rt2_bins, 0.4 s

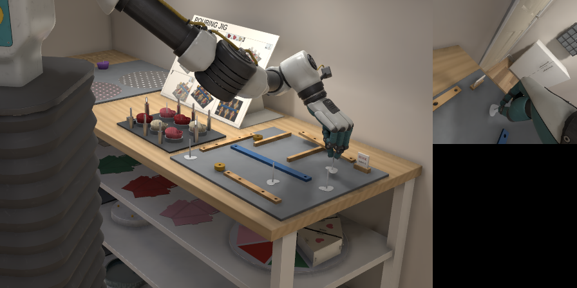R 252 -697 872, 0 0 -100, -53 -85 0, 0, tips 15 39 125, 17 54 126, 7 44 71, -10 41 63, -21 39 57. Base. Camera -1126 -577 1447, 92 11 -38, 13 -99 1

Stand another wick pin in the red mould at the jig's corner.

0 145 162 139 129 128 183 255 128 128 128 128 128 128 128 128 128 128 128 128 128 128 128 128 128 128
